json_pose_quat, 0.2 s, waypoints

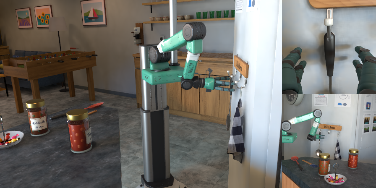R 439 289 92, 38 92 -8, 93 -38 0, 122, tips 19 -70 148, 18 68 148, -18 67 149, -18 -66 149. Camera 1779 -641 484, -93 27 -26, 29 96 -5
{"arm": {"position": [0.439, 0.289, 0.092], "rotation": [0.378, -0.609, -0.411, -0.563], "gripper": 0.122, "thumb": [0.019, -0.070, 0.148], "index": [0.018, 0.068, 0.148], "middle": [-0.018, 0.067, 0.149], "ring": [-0.018, -0.066, 0.149]}}

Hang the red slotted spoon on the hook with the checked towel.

{"arm": {"gripper": 0.126, "thumb": [0.019, -0.073, 0.147], "index": [0.018, 0.074, 0.146], "middle": [-0.018, 0.074, 0.147], "ring": [-0.018, -0.074, 0.147]}}
